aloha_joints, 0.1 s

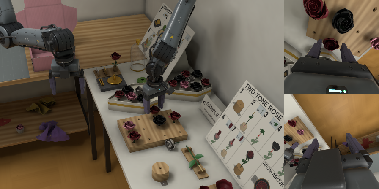R joints 13 -6 -46 96 16 -111 31, 388 54 261, 0 0 -100, 0 -100 0, 94. L joints 32 67 -86 99 -41 -26 -41, 271 392 76, 0 0 -100, 50 -87 0, 62. Torso joints 633. Base. Camera 1568 247 1048, -82 6 -57, 7 100 1
[0.567, 1.173, -1.505, 1.723, -0.707, -0.449, -0.720, 0.66, 0.234, -0.107, -0.805, 1.678, 0.275, -1.929, 0.548, 1.00, 0.633, 0.000, 0.000, 0.000]

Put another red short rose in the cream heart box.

[0.559, 1.155, -1.509, 1.698, -0.694, -0.452, -0.730, 0.36, 0.234, -0.107, -0.805, 1.678, 0.275, -1.929, 0.548, 1.00, 0.634, 0.000, 0.000, 0.000]
